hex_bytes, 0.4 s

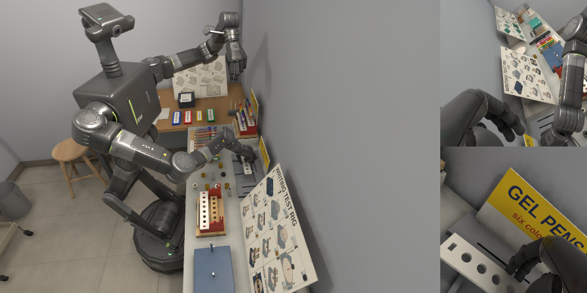R 99 874 840, 3 100 -1, 99 -3 13, 32, tips 15 23 124, 24 70 125, 6 69 126, -10 41 57, -21 41 52. L 34 441 930, -2 100 -5, -24 4 97, 13, tips 15 -33 125, 23 -61 126, 6 -61 125, -10 -40 66, -21 -39 60. Base. Camera 928, -3 67 74, 100 4 0

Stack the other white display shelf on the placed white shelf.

7467866DA800800800D238008008008008008008008008008008008007F98097EC800800800800800800DC4800800800800800800800800800800800800800800800800800800
